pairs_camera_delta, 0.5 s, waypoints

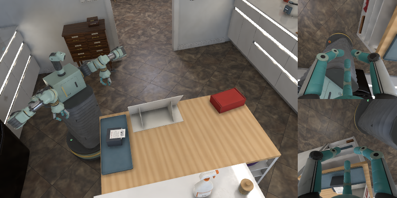R -661 137 1598, 8 69 72, 59 -61 52, 40, tips 0 -28 147, 24 13 147, -25 14 147. L -365 -140 1833, 7 69 72, 74 44 -50, 22, tips 0 19 147, 16 -9 147, -16 -9 146. Base. Camera 1370, -8 -69 -72

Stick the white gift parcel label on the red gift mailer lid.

R: position x=+0 y=+1 z=+0 rotation rx=+0.1 ry=+0.0 rz=+0.0 grip=-1 thumb thumb_x=+0 thumb_y=+0 thumb_z=-1 index index_x=+0 index_y=+0 index_z=+0 middle middle_x=+0 middle_y=+0 middle_z=+0 | L: position x=+0 y=+0 z=+0 rotation rx=+0.1 ry=+0.0 rz=+0.0 grip=+1 thumb thumb_x=+0 thumb_y=+0 thumb_z=+0 index index_x=+1 index_y=-1 index_z=+0 middle middle_x=+0 middle_y=-1 middle_z=+0 | base forward=+1 left=-129 turn_left=+16.6
